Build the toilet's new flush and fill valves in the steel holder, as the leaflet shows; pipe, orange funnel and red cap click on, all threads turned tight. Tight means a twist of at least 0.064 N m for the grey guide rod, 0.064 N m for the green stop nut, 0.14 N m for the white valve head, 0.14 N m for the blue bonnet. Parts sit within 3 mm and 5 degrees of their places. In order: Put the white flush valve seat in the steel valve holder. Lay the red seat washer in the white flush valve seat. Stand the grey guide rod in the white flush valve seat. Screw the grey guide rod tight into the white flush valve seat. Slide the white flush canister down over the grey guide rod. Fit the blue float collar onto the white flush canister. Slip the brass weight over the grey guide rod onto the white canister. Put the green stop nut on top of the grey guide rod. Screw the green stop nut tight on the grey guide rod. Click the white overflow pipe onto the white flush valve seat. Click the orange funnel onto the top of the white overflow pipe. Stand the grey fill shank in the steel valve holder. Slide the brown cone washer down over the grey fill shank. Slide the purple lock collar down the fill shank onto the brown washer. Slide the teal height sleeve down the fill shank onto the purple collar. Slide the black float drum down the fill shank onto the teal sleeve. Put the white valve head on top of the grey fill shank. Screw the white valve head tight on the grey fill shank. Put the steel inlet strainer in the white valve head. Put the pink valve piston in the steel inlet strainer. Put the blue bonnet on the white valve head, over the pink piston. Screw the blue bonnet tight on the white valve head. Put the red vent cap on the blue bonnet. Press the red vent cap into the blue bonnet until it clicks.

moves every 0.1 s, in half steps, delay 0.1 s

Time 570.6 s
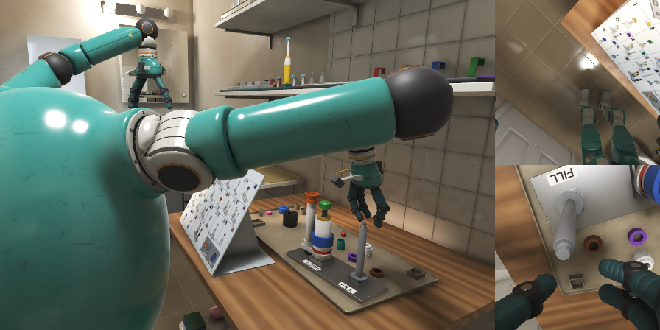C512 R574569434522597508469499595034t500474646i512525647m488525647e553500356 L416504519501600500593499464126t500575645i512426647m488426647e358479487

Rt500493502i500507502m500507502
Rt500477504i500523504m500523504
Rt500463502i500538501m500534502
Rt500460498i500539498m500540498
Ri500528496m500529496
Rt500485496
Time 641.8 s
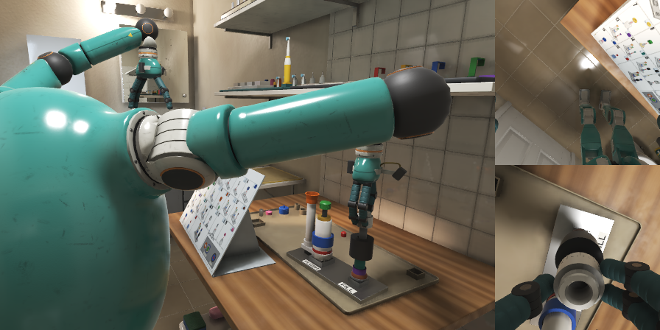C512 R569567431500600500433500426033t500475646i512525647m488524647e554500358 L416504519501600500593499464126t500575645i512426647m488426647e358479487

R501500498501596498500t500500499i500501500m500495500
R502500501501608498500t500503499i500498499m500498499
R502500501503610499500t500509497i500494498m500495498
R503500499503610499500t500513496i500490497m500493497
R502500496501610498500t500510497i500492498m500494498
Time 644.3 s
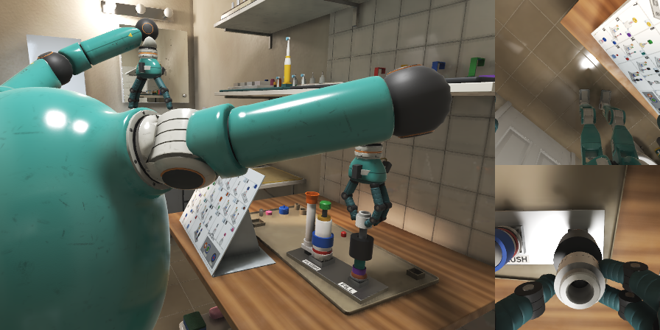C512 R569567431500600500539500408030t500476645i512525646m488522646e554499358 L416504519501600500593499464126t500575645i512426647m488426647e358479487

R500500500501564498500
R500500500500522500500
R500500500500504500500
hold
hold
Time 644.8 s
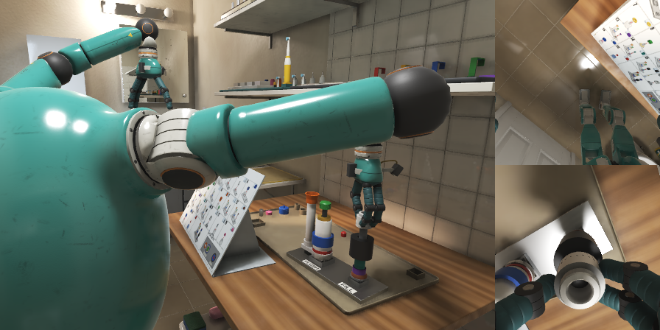C512 R569568431500600500511500401030t500476645i512525646m488522646e554499358 L416504519501600500593499464126t500575645i512426647m488426647e358479487

R500500500500498500500t500507498i500494499m500496499
R500500500500494500500t500502500i500498500m500499500
R500500500500482500500t500499500i500501500m500501500
R500500500500468500500t500498500i500502500m500502500
R500500500499438502500t500497500i500503500m500503500
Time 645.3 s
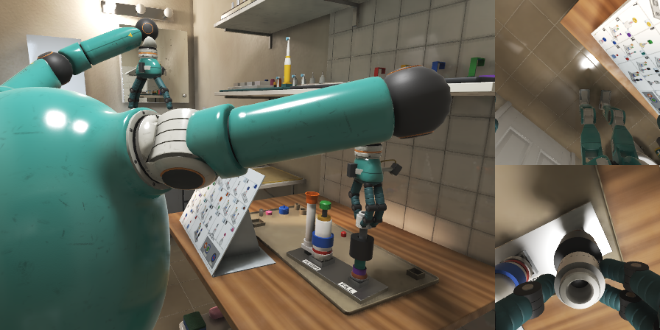C512 R569567431500600500531500405034t500474645i512527647m488523646e554499358 L416504519501600500593499464126t500575645i512426647m488426647e358479487

R499500497499408502500t500496500i500504500m500505500
R499500497499396502500
R501500498499394502500i500501500m500504500
R501500498499392502500t500498500
R501500498500392500500
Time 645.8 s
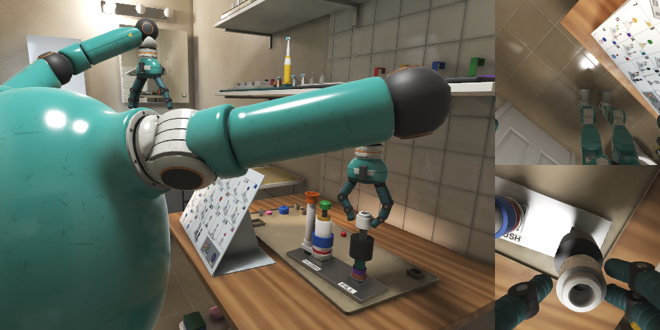C512 R569568430500600500596500473042t500470645i512530647m488529647e553499357 L416504519501600500593499464126t500575645i512426647m488426647e358479487

R501500498498394499500e498492499
R501500498497394501500
R500498500499392502500
R503502499499392502500
R503500499499392502500
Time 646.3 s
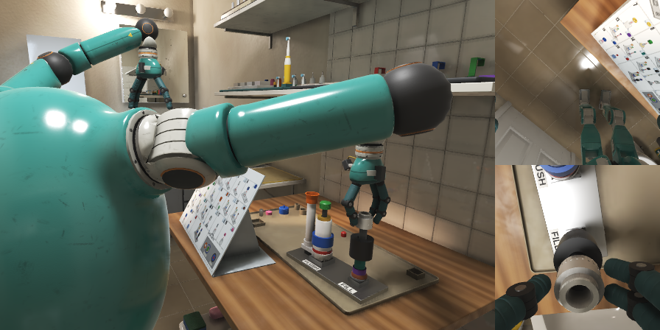C512 R569567430500600500574500568043t500470645i512530647m488529647e553498357 L416504519501600500593499464126t500575645i512426647m488426647e358479487

R502500501497392501500
R502500501497392501500
R502500501499392502500
R502500501499394502500
R502500501500394500500
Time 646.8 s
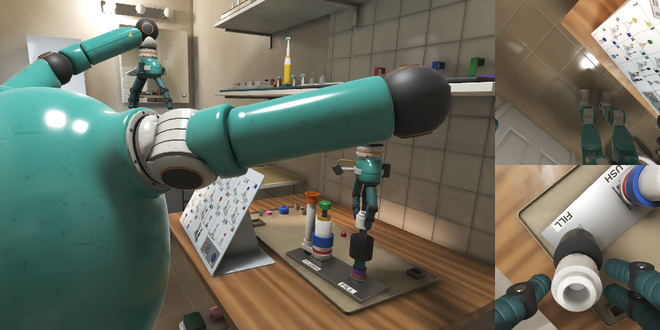C512 R569567430500600500481500598043t500470645i512530647m488529647e553499357 L416504519501600500593499464126t500575645i512426647m488426647e358479487

R502500501500392500500
R501500503497392501500
R501500503497394501500
R499500502499394502500
R499500502499394502500
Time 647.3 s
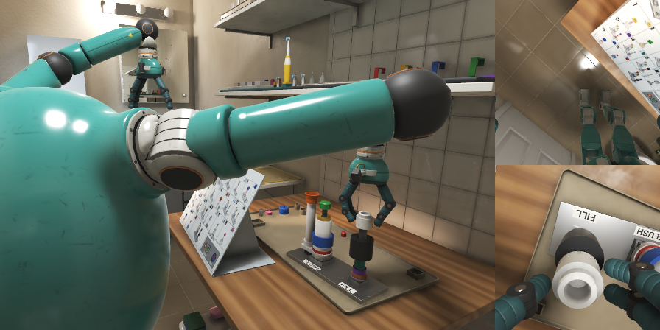C512 R570567431500600500411500545043t500470645i512529647m488529647e554500358 L416504520501600500593499464126t500575645i512426647m488426647e358479487

R499500502498392499500e499494502
R499500502498392499500
R499498502499392502500
R497500501499392502500
R497500501499402502500
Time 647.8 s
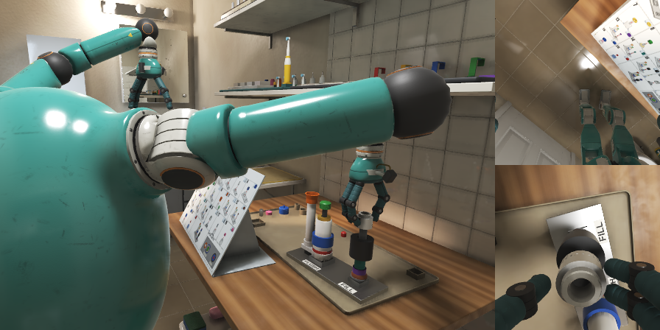C512 R569567431500600500420500439043t500470645i512529647m488529647e554500358 L416504519501600500593499464126t500575645i512426647m488426647e358479487

R500500500500438500500
R500500500500478500500
hold
hold
R500500500500504500500t500504500i500496500m500496500
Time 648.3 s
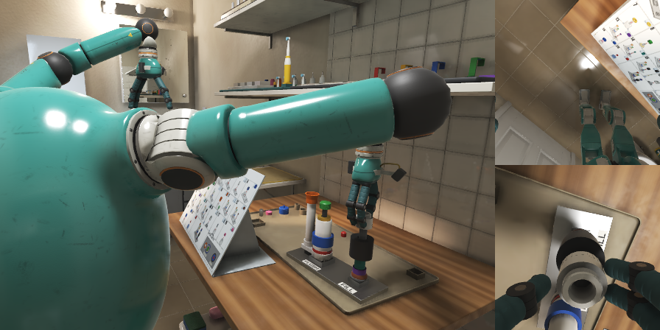C512 R569567431500600500432500426043t500470645i512529647m488529647e554500358 L416504519501600500593499464126t500575645i512426647m488426647e358479487

R500500500500510500500t500505500i500495500m500495500
R500500500500520500500t500505500i500495500m500495500
R500500500500536500500t500505500i500495500m500495500
R503500499501562498500t500505500i500495500m500495500
R503502499501586498500t500499500i500500499m500495500
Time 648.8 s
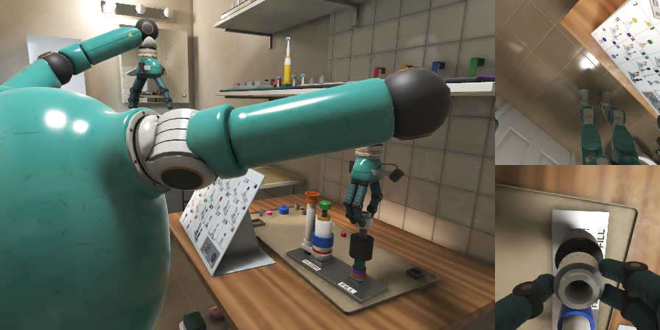C512 R569567431500600500414500449032t500475646i512525647m488523647e554500358 L416504519501600500593499464126t500575645i512426647m488426647e358479487

R501502498500598500500t500503499i500497499m500498499
R501502498500600500500t500509497i500493498m500496498
R503500499501600498500t500514496i500491498m500493498
R501500498503600499500t500510497i500492498m500494498
R501500498503602499500
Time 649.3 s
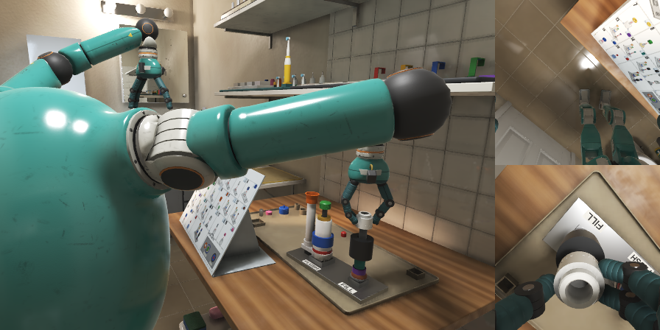C512 R570568431500600500408500540030t500476645i512524646m488522646e554500358 L416504520501600500593499464126t500575645i512426647m488426647e358479487

R501500498501600498500
R500500500501600498500
R498500499501600498500
R499500497503600499500
R499500497503598499500
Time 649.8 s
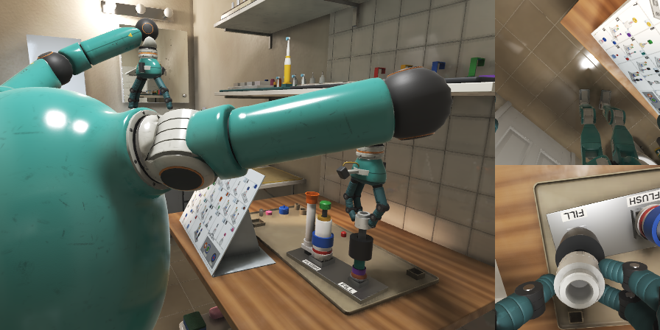C512 R569568430500600500488500599030t500476645i512524646m488522646e553499357 L416504519501600500593499464126t500575645i512426647m488426647e358479487

R500500500500580500500
R500500500500558500500
R500500500500550500500
R498500499500548500500
R498500499501548498500
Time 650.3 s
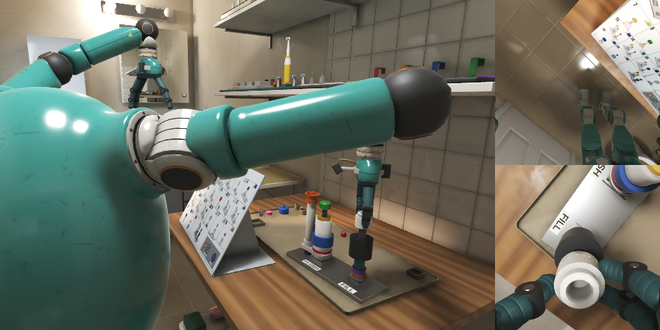C512 R569568430500600500537500593030t500476645i512524646m488522646e554500357 L416504519501600500593499464126t500575645i512426647m488426647e358479487

R500500500501548498500e498492499
R500500500502548501500t500510497i500491498m500493499
R499500502502546501500t500511496i500490497m500493498
R500500500500494500500t500513496i500489497m500491498
hold
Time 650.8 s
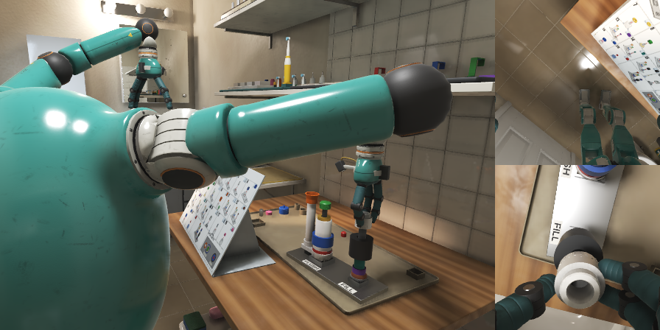C512 R569568430500600500559500581029t500477645i512524646m488521646e553499357 L416504519501600500593499464126t500575645i512426647m488426647e358479487

hold
Rm500493498
hold
R500500500500502500500t500510496i500490497m500494498
R500500500500516500500t500508498i500492498m500496499
R500500500500530500500
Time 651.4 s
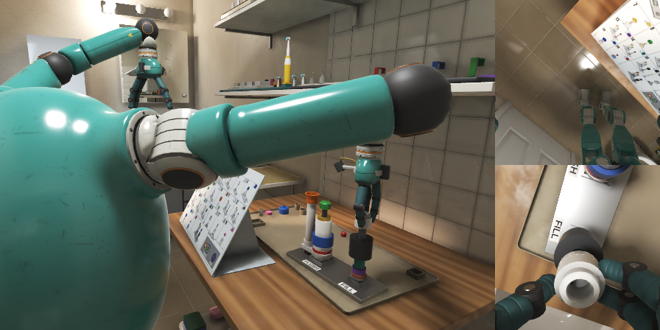C512 R569568430500600500565500576030t500476645i512524646m488522646e553499357 L416504519501600500593499464126t500575645i512426647m488426647e358479487

R500500500500524500500t500509497i500491498m500495498
Rt500511497m500493498
Rt500512496i500490497m500492497
Rt500513495m500491497
R500500500500502500500i500489497
R500500500500508500500t500514495
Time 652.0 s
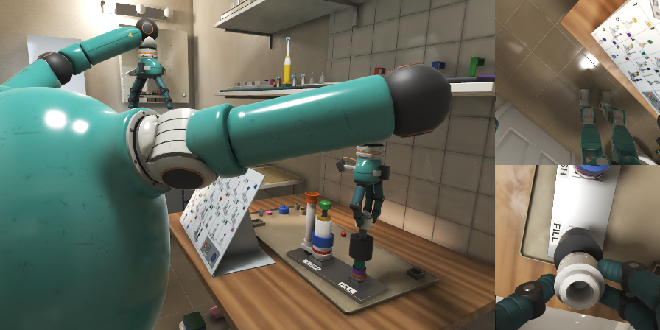C512 R569568430500600500571500570029t500477645i512524646m488522646e553499357 L416504519501600500593499464126t500575645i512426647m488426647e358479487

R500500500500512500500
R500500500500510500500t500513496
Rm500490497
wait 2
R500498500t500507498i500494499m500495499
Rt500501500i500499500m500499500
R500498500t500499500i500501500m500501500
R500496500t500498500i500503500m500502500
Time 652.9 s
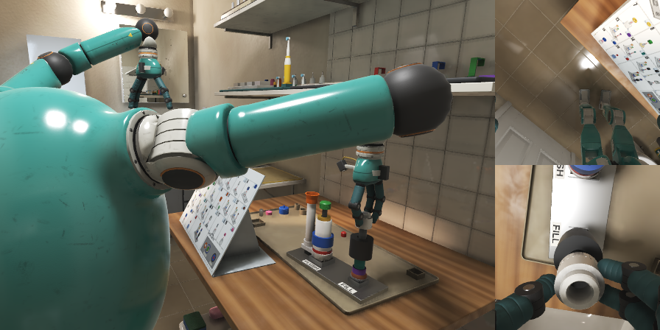C512 R569567430500600500575500567032t500475645i512524647m488523647e553499357 L416504519501600500593499464126t500575645i512426647m488426647e358479487

R500492500t500497500i500504500m500504500
R500486500t500493500i500507500m500508500
R500476500
R499466502t500495500
R496460509500496500500
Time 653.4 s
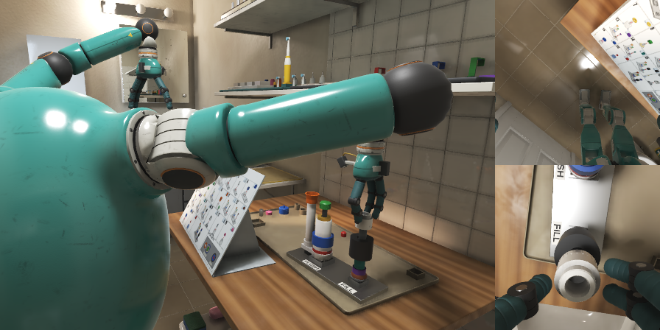C512 R569563430500600500575500566045t500468646i512531647m488530647e553498357 L416504519501600500593499464126t500575645i512426647m488426647e358479487

R492460518500488500500
R485464535500474500500
R482468547498462499500
R480474552498458499500
R481482549499464502500
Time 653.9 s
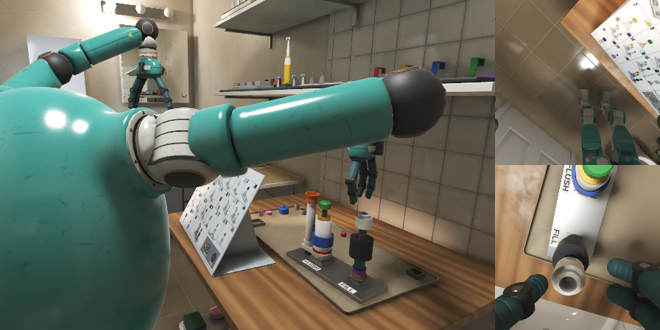C512 R565552440500600500555500584048t500467645i512532647m488532647e555501366 L416504520501600500593499464126t500575645i512426647m488426647e358479487

R490490528500478500500
R496498509
hold
hold
hold
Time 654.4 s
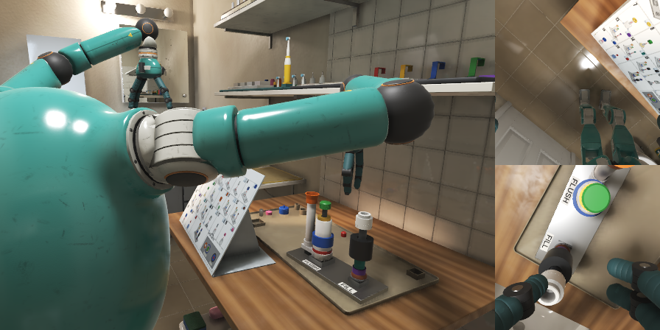C512 R563551444500600500546500589048t500467645i512532647m488532647e556503370 L416504519501600500593499464126t500575645i512426647m488426647e358479487

hold
B501501500
B503504499
B505507498
B508511497
B512515496
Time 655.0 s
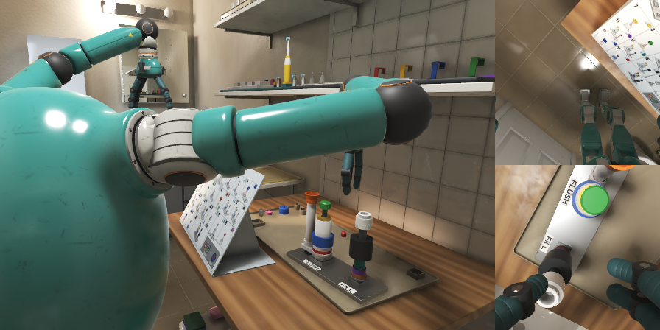C512 R562551445500600500547500589048t500467645i512532647m488532647e554503372 L416504521501600500593500464126t500575645i512426647m488426647e356479490

B515519494
B517522493
B519525493
B521528493
B523531492
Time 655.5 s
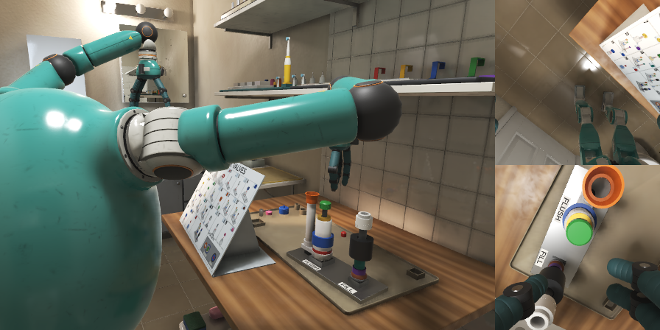C512 R555551456500600500549500587048t500467645i512532647m488532647e545503382 L410504536501600500592500462126t500575645i512426647m488426647e351479506

B525533491
B526534490
B527535489
B528536489
B529537490
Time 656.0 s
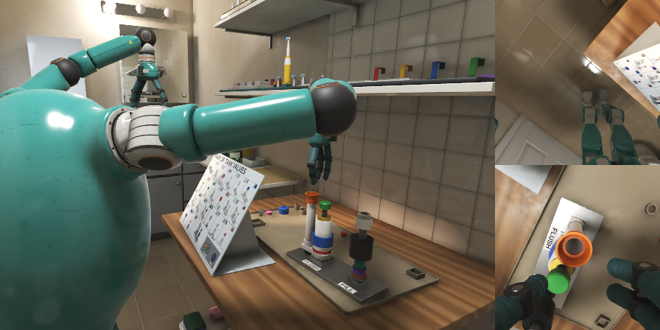C512 R546551470500600500552500585048t500467645i512532647m488532647e532503398 L404504555501600500591499458126t500575645i512426647m488426647e343479529

B529538490
B529538489
B528537489
B527536490
B526534491
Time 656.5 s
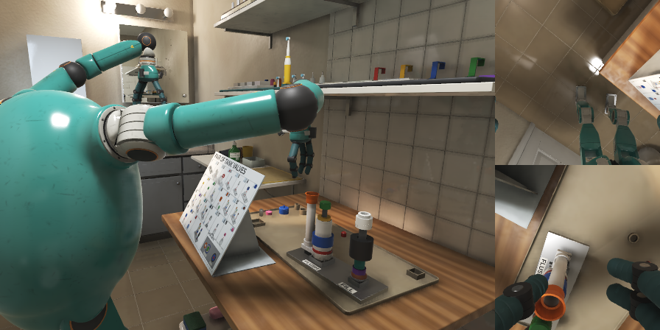C512 R536551487500600500555500583048t500467645i512532647m488532647e519503416 L397504578501600500589499455126t500575645i512426647m488426647e335479554

B525532491
B524530491
B522528492
B519526493
B517522494
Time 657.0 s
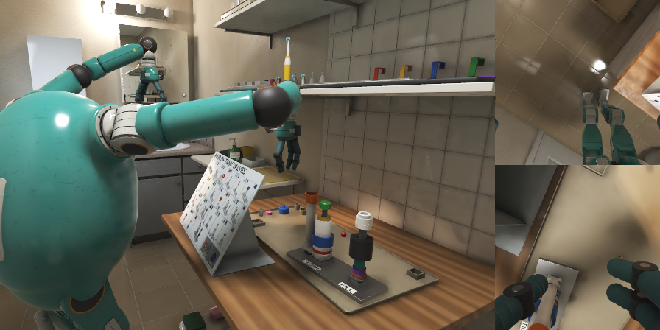C512 R527551503500600500558500581048t500467645i512532647m488532647e509503430 L392504598501600500588499452126t500575645i512426647m488426647e330479574

B514519494
B512516495
B509512497
B506508498
B503504499
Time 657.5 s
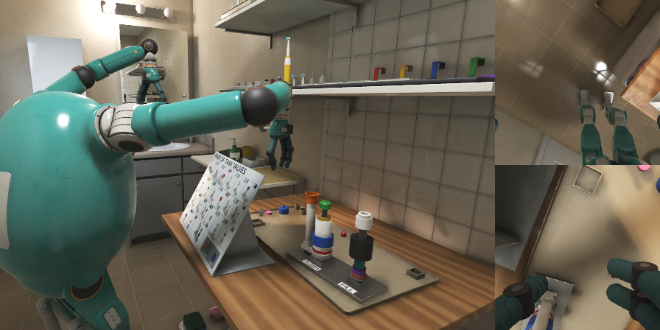C512 R524551509500600500559500580048t500467645i512532647m488532647e505503437 L390504607501600500587499450126t500575645i512426647m488426647e328479584

hold
hold
hold
hold
hold
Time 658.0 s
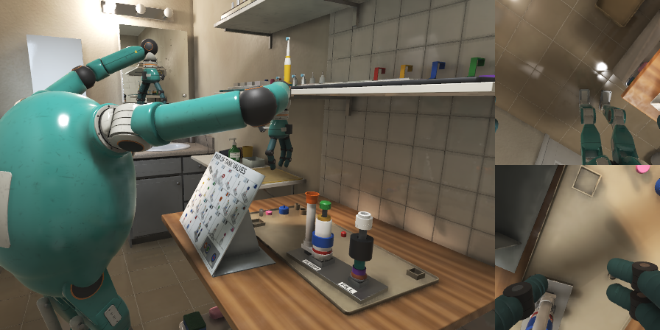C512 R524551509500600500560500580048t500467645i512532647m488532647e504503437 L390504607501600500587499450126t500575645i512426647m488426647e328479584

R494528500485500480500t500508500i500491500m500492500
R487558503469500459500t500502500i500498500m500498500
R492578515465500452500t500507499i500494499m500495499
R504584524465500452500t500505500i500494500m500495500
R514586535471500462500i500495500
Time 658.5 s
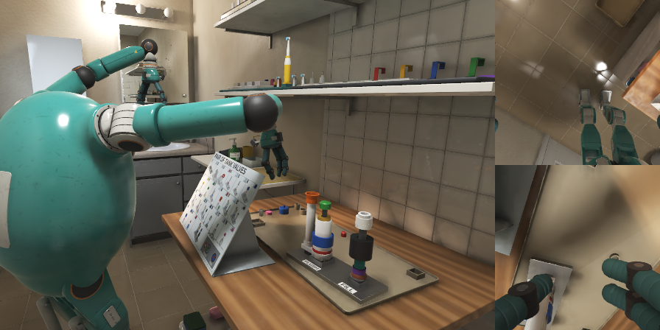C512 R523565511529593479560500580037t500473645i512527646m488527646e507512450 L390504607501600500587499450126t500575645i512426647m488426647e328479584

R521580540479496470500t500504500i500495500m500496500e498544580
R517558531488474482500e498510539
R510532519496450493500t500508497i500493498m500494498e501492490
R504520507500438498500t500502500i500498500m500498500
R503512505502436500500t500506499i500495499m500495499
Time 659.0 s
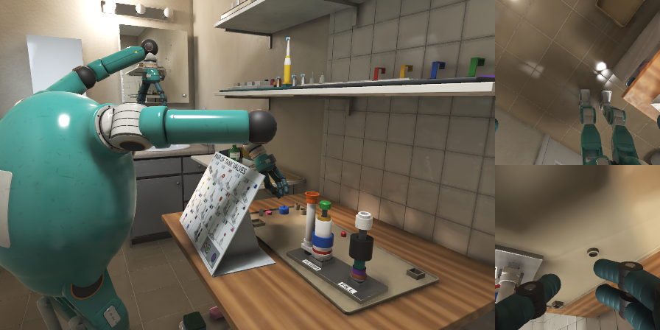C512 R527580519553582478538500593022t500481644i512519646m488520646e507516456 L390504607501600500587499450126t500575645i512426647m488426647e328479584

R501514504500434502500t500497502i500503501m500501501
R502512507500434502500
R502512507500436502500t500496501
R504514509499438504500
R504528524496450509500
